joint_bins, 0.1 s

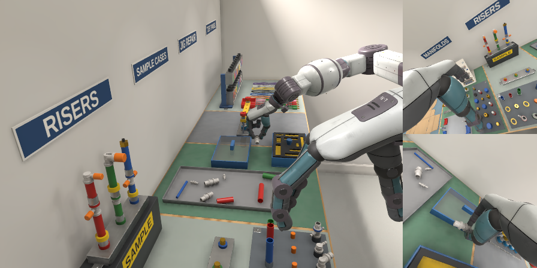R joints 132 92 -117 121 49 -61 52, 601 -540 106, 0 -14 -99, 97 -22 3, 2, tips 22 42 153, 24 74 155, 9 55 80. L joints 89 70 -19 119 78 -106 35, 584 418 445, 0 -1 -100, -100 0 0, 119, tips 22 14 152, 30 -130 154, 6 -130 154. Torso joints 459. Base. Camera 723 761 714, 9 -91 -41, -100 -7 -6

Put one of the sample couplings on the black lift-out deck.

130 140 128 132 126 126 118 1 128 128 128 128 128 128 128 128 128 128 128 128 128 128 128 128 255 128 128 128 128 128 128 128 128 128 128 128 128 128
